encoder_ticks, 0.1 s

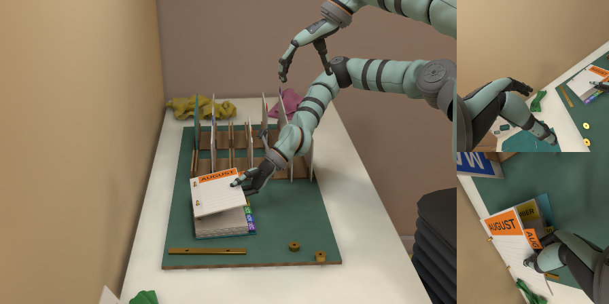R joints 58 76 -72 109 30 -35 -101, 600 -284 95, 95 30 3, 4 -2 -100, 0, tips 13 35 104, 20 45 105, 5 45 105. L joints 145 27 -92 69 -105 99 -139, 484 -98 444, 0 0 -100, -100 0 0, 81, tips 13 10 103, 18 -89 104, 3 -90 105. Torso joints 232. Base. Camera 875 928 800, -19 -88 -44, -97 23 -3
2710,2914,1234,3283,2390,1646,896,0,13,35,104,20,45,105,5,45,105,3703,2352,1000,2830,848,3175,465,81,13,10,103,18,-89,104,3,-90,105,232,0,0,2048

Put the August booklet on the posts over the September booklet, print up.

2715,2913,1228,3281,2399,1645,890,0,19,70,81,16,27,95,3,26,93,3703,2353,1000,2831,848,3175,466,81,13,10,103,18,-89,104,3,-90,105,232,0,0,2048
